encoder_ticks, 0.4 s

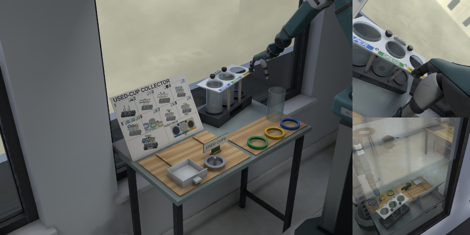R joints 98 31 113 -1 2, -3 -560 240, 2 -2 -100, -17 -99 2, 96, tips 15 -12 123, 21 105 124, 4 106 125. Torso joints 734. Base. Camera 1557 540 1077, -58 -64 -50, -73 68 -3
3164,2398,3331,2031,2073,96,15,-12,123,21,105,124,4,106,125,734,0,0,2048

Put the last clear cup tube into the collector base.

3220,2352,3486,1931,2048,96,15,-12,124,21,105,125,4,106,125,734,0,0,2048
